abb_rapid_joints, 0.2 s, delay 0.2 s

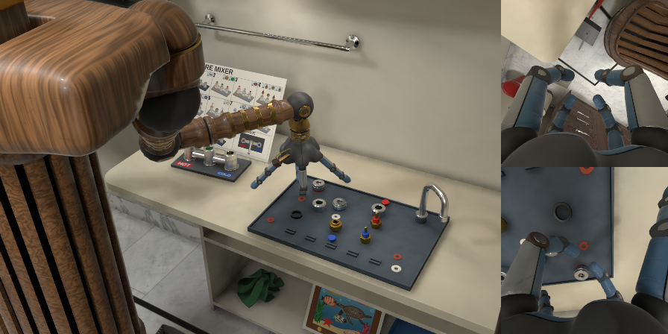R joints -47 51 90 95 -51 -93 -72, 659 -288 57, 0 0 -100, 90 43 0, 33, tips 0 -26 163, 146 0 157, 1 26 163, -144 0 159. L joints 76 77 -96 142 77 -97 140, 436 299 275, 0 0 -100, -26 -96 0, 60, tips 0 40 179, 39 0 179, 0 -40 179, -40 0 179. Torso joints 410. Base. Camera -692 -786 1067, 75 37 -54, 40 -91 -6
T_ROB_R: MoveAbsJ [-47.4,51.2,90.2,94.7,-51.1,-92.7,-71.8], vmax, fine, tool0;
T_ROB_R: g_MoveTo 32.8;
T_ROB_R: Set_thumb [0.0,-26.3,162.9];
T_ROB_R: Set_index [146.1,0.0,157.4];
T_ROB_R: Set_middle [0.5,26.1,163.0];
T_ROB_R: Set_ring [-144.5,0.4,159.0];
T_ROB_L: MoveAbsJ [76.4,76.8,-95.9,141.8,76.7,-96.8,140.0], vmax, fine, tool0;
T_ROB_L: g_MoveTo 60.1;
T_ROB_L: Set_thumb [0.0,39.8,178.8];
T_ROB_L: Set_index [39.4,0.0,178.7];
T_ROB_L: Set_middle [0.0,-39.8,178.8];
T_ROB_L: Set_ring [-39.6,0.0,178.6];
Set_torso [409.6];
Set_base [0.0,0.0,0.0];

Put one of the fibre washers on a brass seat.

T_ROB_R: MoveAbsJ [-47.0,50.8,90.3,94.1,-50.6,-92.3,-72.1], vmax, fine, tool0;
T_ROB_R: g_MoveTo 32.5;
T_ROB_R: Set_thumb [0.0,-26.4,163.0];
T_ROB_R: Set_index [145.8,0.0,157.7];
T_ROB_R: Set_middle [0.5,26.2,163.0];
T_ROB_R: Set_ring [-145.9,0.5,157.7];
T_ROB_L: g_MoveTo 59.8;
T_ROB_L: Set_index [39.7,0.0,178.8];
T_ROB_L: Set_middle [0.0,-39.9,178.5];
T_ROB_L: Set_ring [-39.9,0.0,178.8];
Set_base [0.0,0.2,0.0];
